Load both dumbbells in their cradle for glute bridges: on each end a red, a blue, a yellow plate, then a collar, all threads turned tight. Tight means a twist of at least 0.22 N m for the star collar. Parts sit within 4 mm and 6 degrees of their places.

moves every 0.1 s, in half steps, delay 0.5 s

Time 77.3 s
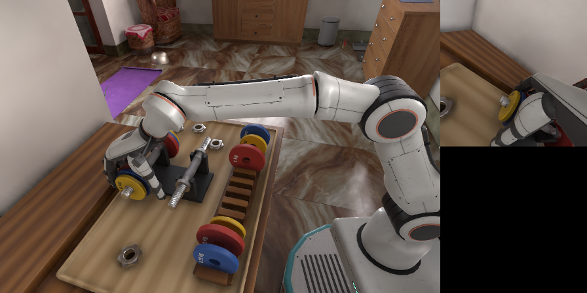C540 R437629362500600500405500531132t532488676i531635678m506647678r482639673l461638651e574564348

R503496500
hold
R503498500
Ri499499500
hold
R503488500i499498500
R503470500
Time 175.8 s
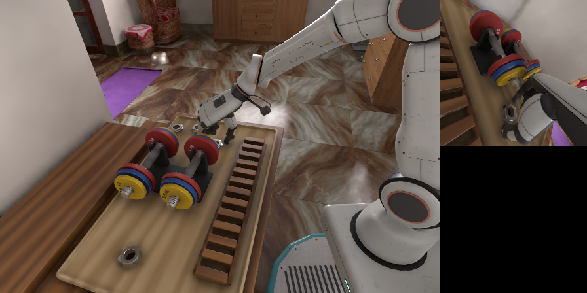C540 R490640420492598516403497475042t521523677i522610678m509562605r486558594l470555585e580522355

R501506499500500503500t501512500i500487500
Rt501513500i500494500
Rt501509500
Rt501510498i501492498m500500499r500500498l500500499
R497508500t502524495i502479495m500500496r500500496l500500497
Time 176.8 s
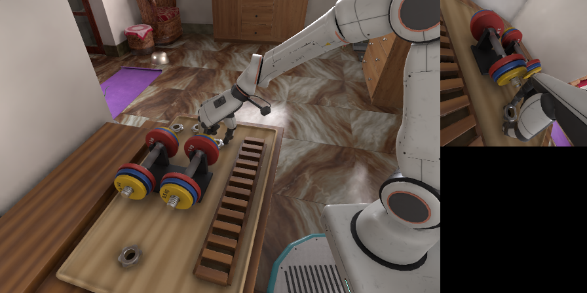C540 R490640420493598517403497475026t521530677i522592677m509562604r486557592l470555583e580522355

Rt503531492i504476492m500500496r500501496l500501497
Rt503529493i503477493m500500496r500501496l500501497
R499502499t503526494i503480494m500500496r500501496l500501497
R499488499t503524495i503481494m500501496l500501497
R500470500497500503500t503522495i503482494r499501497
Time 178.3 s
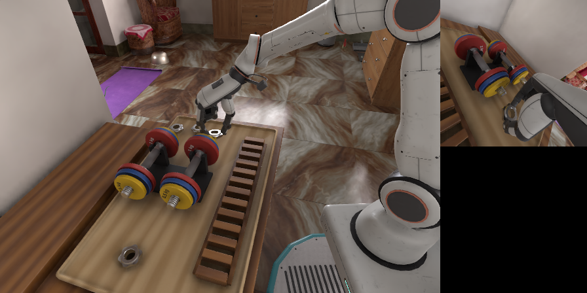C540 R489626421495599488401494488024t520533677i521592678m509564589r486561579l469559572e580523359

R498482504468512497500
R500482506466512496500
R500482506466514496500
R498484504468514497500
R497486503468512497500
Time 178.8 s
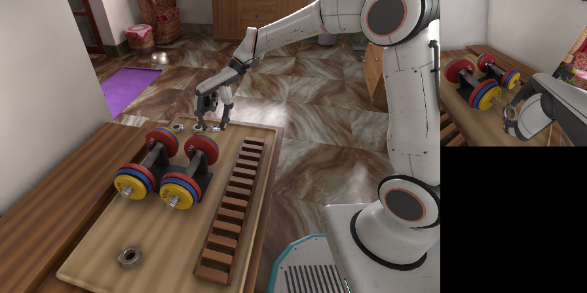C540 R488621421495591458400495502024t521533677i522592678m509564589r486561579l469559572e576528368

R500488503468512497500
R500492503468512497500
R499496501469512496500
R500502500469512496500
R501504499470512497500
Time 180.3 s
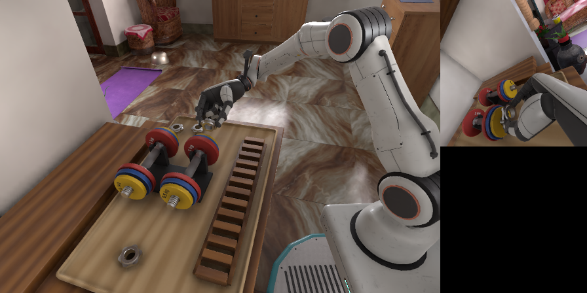C540 R486621419476530408407520531024t521533677i521592678m509564589r486561579l469559572e571545390

Ri502484496
hold
R503498497
R507498490500502500500
R512500483500504500500
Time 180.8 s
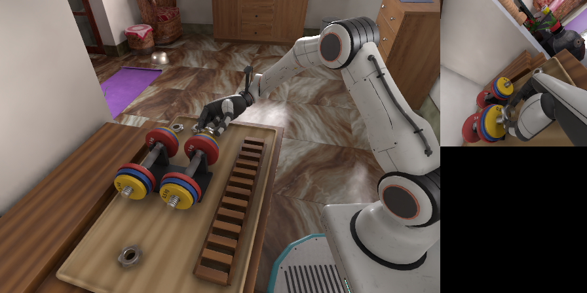C540 R485627418472518406409525532024t520533677i522592678m509564589r486561579l469559572e570549394

R506500480t502515497i501486496
R501498480t502514497
R496496481499500501500i501487496
R495498483
R496500481
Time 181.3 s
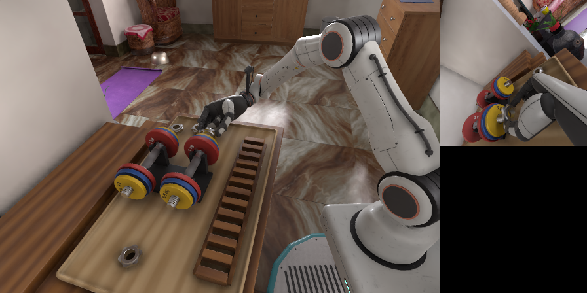C540 R486628416470518406409525533024t520533677i522592678m509564589r486561579l469559572e571547393

R496498481500500497500t502516497i503484496
R498498489496500484500t502518496i503481495
R497500491491500470500t502520496i503479494
R499500493489498464500t503520496
R499500493489498464500
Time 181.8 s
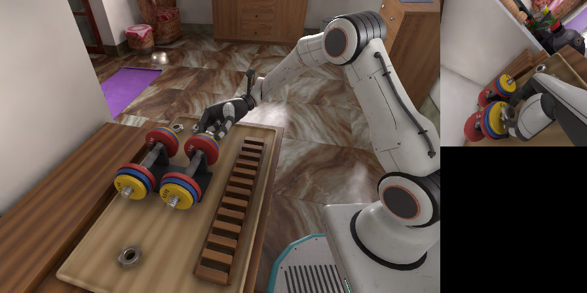C540 R485627412470517406409525534024t520533676i521593678m509564589r486561579l469559572e571545391

R499500493489500461500t503519496i503480494
R499500493490500463500
R499500493489498464500t503518496i503481494
R499502493489498464500
R499500493490500463500
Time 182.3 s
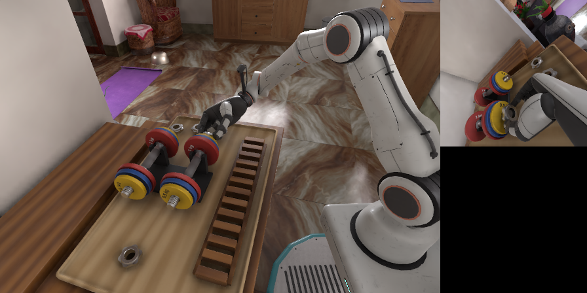C540 R485628412475516405420552530023t519534676i521592678m509564589r486561579l469559572e570543388

R499500493490500466500t503520496i503480494
R500500494494500479500t504522495i504478493
Ri504476493
Ri504477493
Rt504522495
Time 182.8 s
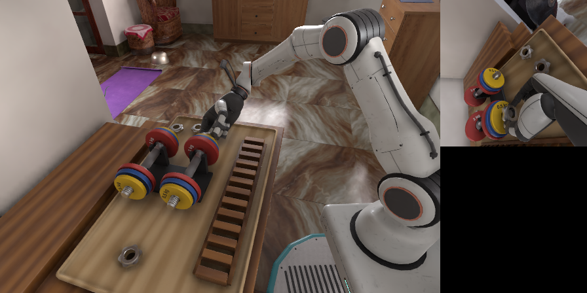C540 R485628411479514403440577524023t519534676i521592677m509564589r486561579l469559572e567544387

R501498499
hold
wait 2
R500498494499500496500t503519496i502480494
R499498493497500491500t501508499i501492498
R499500493496500490500t500499500i500501500
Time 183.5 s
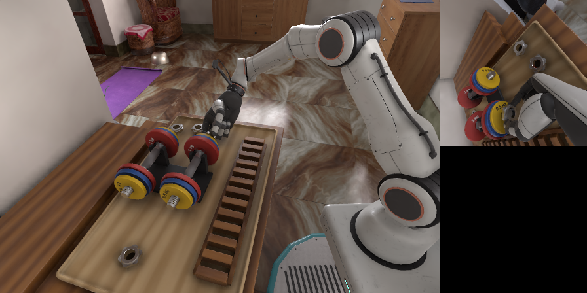C540 R485628412480513403448582522023t520534676i522592678m509564589r486561579l469559572e566545388

R502500493496500490500t500499500
R502498493497498491500t500498500i500502500
Rt500498500i500502500
R500500494499500496500t501495500i500505500m500500501r500500501l500500501
R502498496t502490500i500513500m500499507r500499502l500499502
R507488493503498509500t503484500i500521500m500499508r500497509l501497507
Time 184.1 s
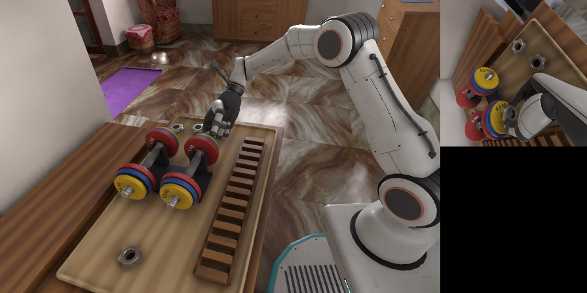C540 R485628411481512403453586520025t519533676i522593678m509564589r486561579l469559572e565546388

R512476489505496520500t501483500i499522500m500500508r500498506l502496507
R522476488505498526500t500484500i499517500m499500508r500496506l501498508
R529482490505498526500t500492500m499499507r500498505
R533496491505496526500m500499506l500501504
R533506491505496523500m500499503r500500503l501500503
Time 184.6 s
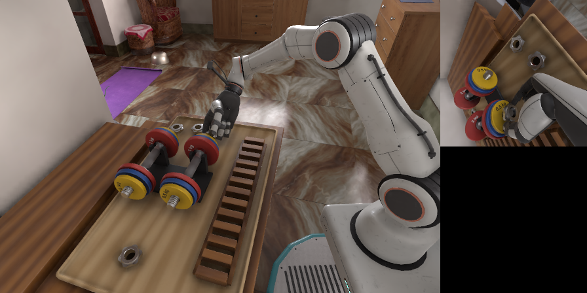C540 R485628410482512402455588519038t520525677i522604678m509563593r486560581l468559573e565545387

R536506489502498514500i500499500r500500502
R539494486r500501502
R542478486r500501502
R539460486i500496501
R522446491i501493501
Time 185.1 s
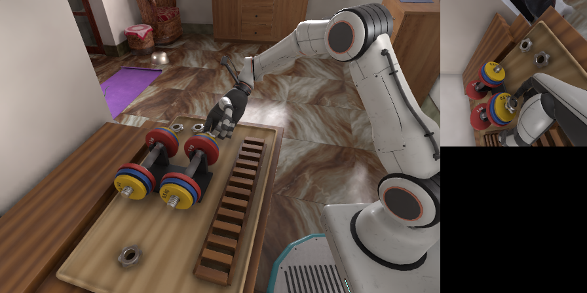C540 R493625408482512402434572521065t521508677i521626678m509562605r486556591l469556583e571541385

R499438496i502491501
R472442505i505492501
R452456510i505500501
R443484512i503504500
R441508513i501505500
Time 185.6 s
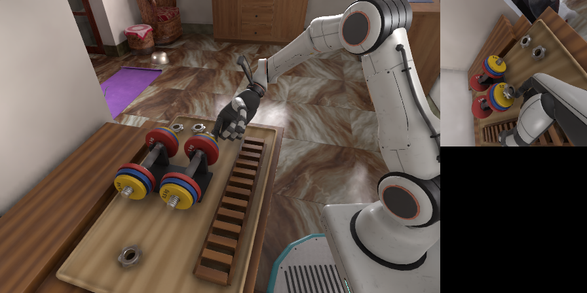C540 R502619405482512402434572522066t521508677i517628677m509562605r486557594l470556585e577534380

R452530510i500506500
R467548506i499507500
R492558500i498508499
R513558493i498507499
R536544486
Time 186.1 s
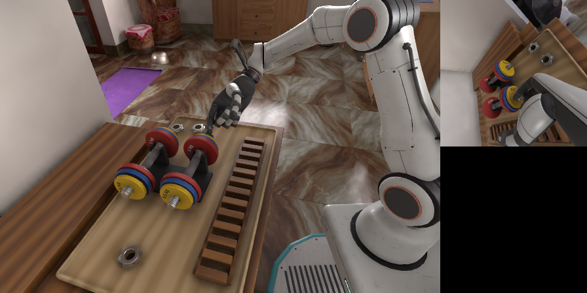C540 R491611408483513402433571521061t521508677i523618678m509562605r486557594l470556585e573536381

R550528481i498503500
R556502481i498499500
R553480484i499497500
R537456487i500494500
R520444492i500494500
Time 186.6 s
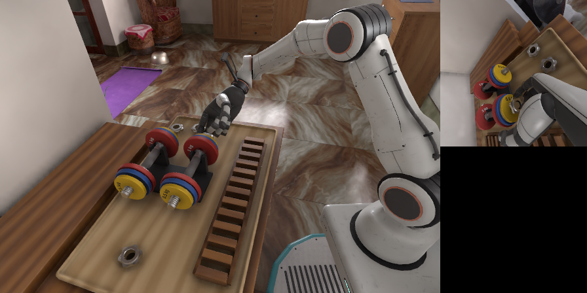C540 R490624407483512402432571520066t521508677i522628678m509562605r486557594l470556585e570541386

R496440498i501493501
R470442506i504494501
R447458511i504501501
R439482513i504506500
R443510512i503508500
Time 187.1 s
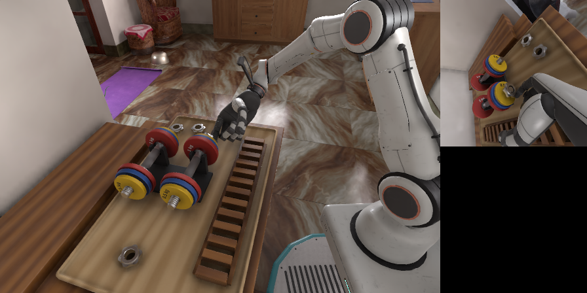C540 R502620404482512402433571521067t521508677i518630677m509562605r486557594l470556585e577534379

R452534510i501513500
R472554505i499514499
R490564498i498513499
R517560492i498507499
R536542486i497500500
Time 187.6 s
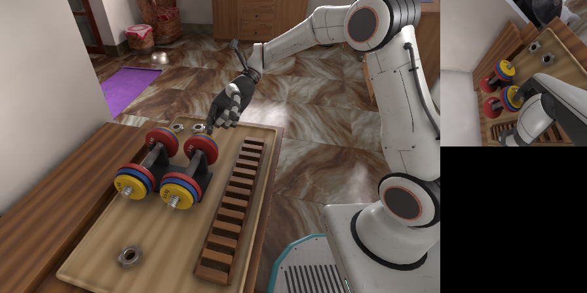C540 R491610407483513402433571521059t521508677i524615678m509562605r486557594l470556585e573536380

R552522482i498496500
R555500479i497493500
R550476483i499491501
R536458489i499493501
R516444494i500493501
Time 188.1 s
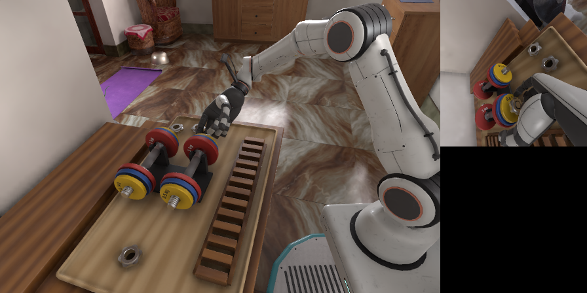C540 R489623407483512402432571521068t521508677i524632678m509562605r486557594l470556585e570541385

R493438498i502493501
R467442506i504496501
R450462508i504503500
R443488512i503506500
R444510514i501506500
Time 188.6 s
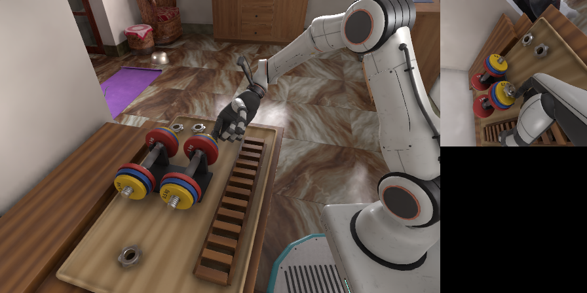C540 R501620403482512402433571522066t521508677i518627678m509562605r486557594l470556585e577534379

R456534511i501506500
R470550506i499507499
R494560497i498509499
R516556491
R539540486i498504500
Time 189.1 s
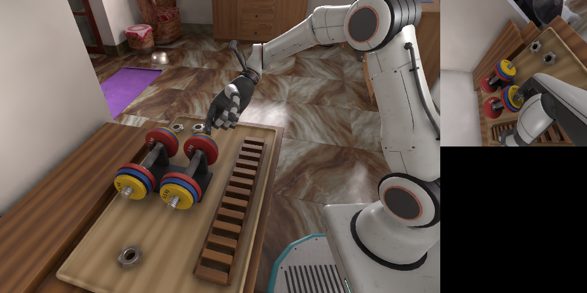C540 R490611406483513402433571521062t521508677i523619679m509562605r486557594l470556585e572536380

R552524482i498502500
R554498482i498499500
R550474483i499496500
R536454486i500494500
R517444492i501493500
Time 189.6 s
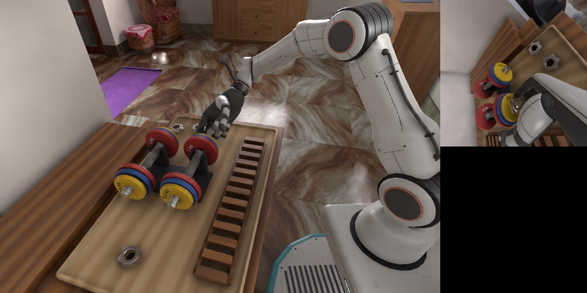C540 R490624405482512402432571521066t521508677i522629678m509562605r486557594l470556585e570540384

R493438501i502493501
R467440509i504494501
R446462512i504502501
R441488513i503505500
R443514512i502509500
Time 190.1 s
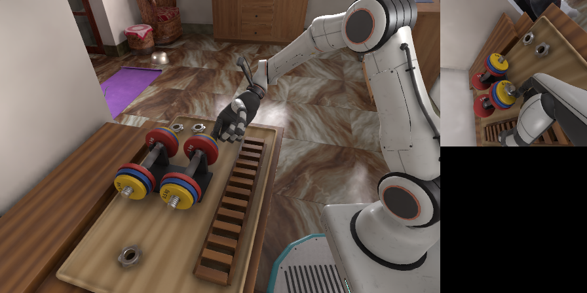C540 R501618401482512402434572521066t521508677i517628677m509562605r486557594l470556585e577533378

R452536510i501514500
R473554503i499515499
R496560498i498515499
R506542495
Ri497501500
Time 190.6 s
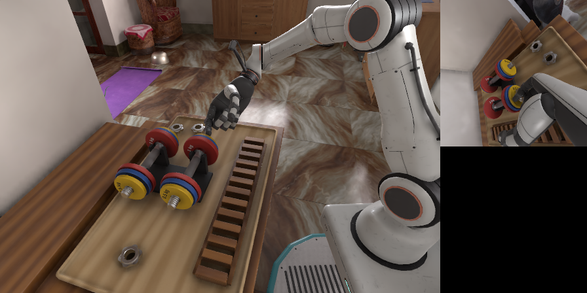C540 R491610405482513402433571521059t521508677i523614678m509562605r486557594l470556585e573535380

Ri498496500
Ri499494500
R500500497
R503506497i500496501
R509512497
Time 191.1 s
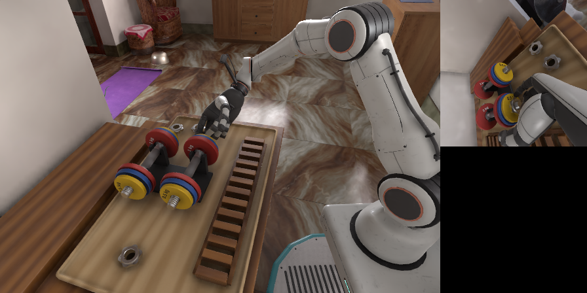C540 R487621405482512402432571521067t521508677i523631677m509562605r486557594l470556585e569540384

R519516494
R529518490
R537512487
R540504487i498499499
R540498501i497495500
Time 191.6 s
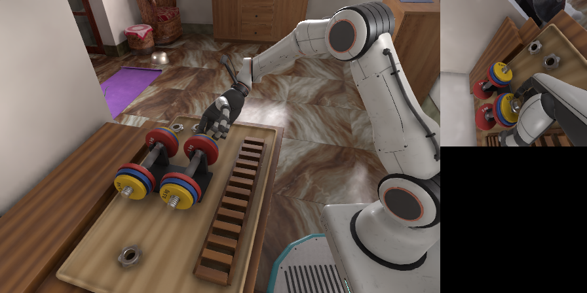C540 R487622405482512402433571521065t521508677i522625678m509562605r486557594l470556585e569540384

R532492517500498500500i497490500
R515498519505500512500i500492501
R495512513509500524500i500498500
R487516507510500529500i501501500
R484516504510502532500i501502500
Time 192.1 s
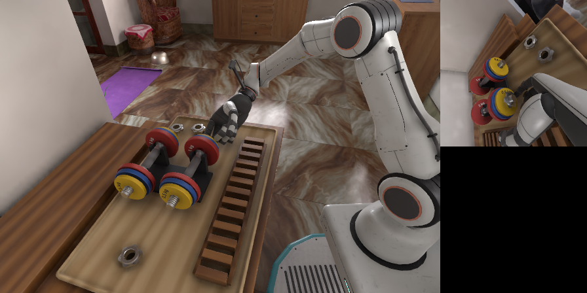C540 R495625403482512402432571521067t521508677i521631677m509562605r486557594l470556585e573538383

R480512502510504532500i501502500
R476512503510504529500
R474504505510504529500
R474496502510504532500
R469490493510504532500
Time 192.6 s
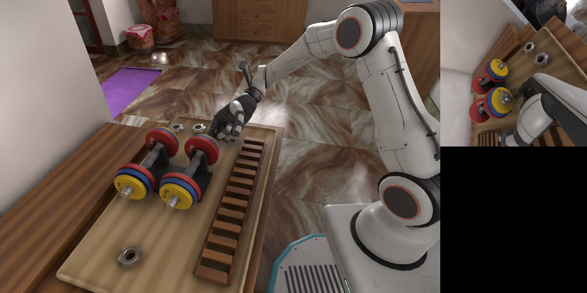C540 R495627408479515404419553526064t521508677i521623678m509562605r486557594l470556585e574540387

R464484485509504527500
R474488486505502517500
hold
hold
hold
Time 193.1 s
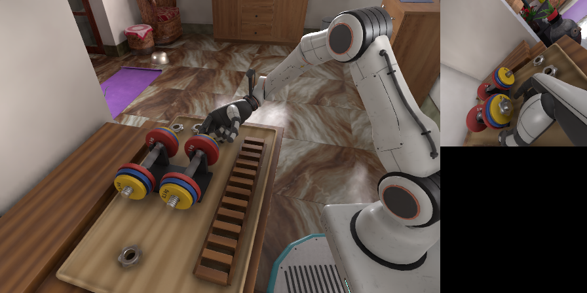C540 R488629409472518406409528532064t521508677i521624678m509562605r486557594l470556585e571544390

hold
hold
R503498497503500506500t500506500i500494500
R506498497505500514500t500512500i500488500
R506500497505500517500t500512500i500488500
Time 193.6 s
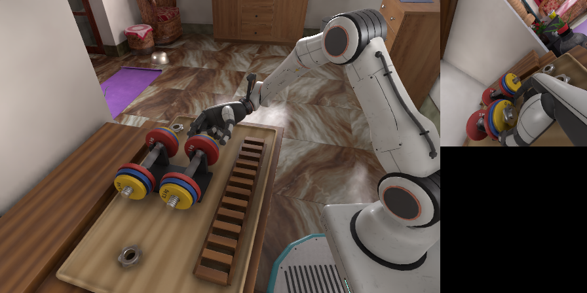C540 R484627407469518406407517533064t521508677i521625678m509562605r486557594l470556585e570544389

R506498497504500516500t500511500i500488500
R503498497503500509500t500510500i500489500
R503498497t500509500i500495500
Rt500502500i500495500
Rt500503500
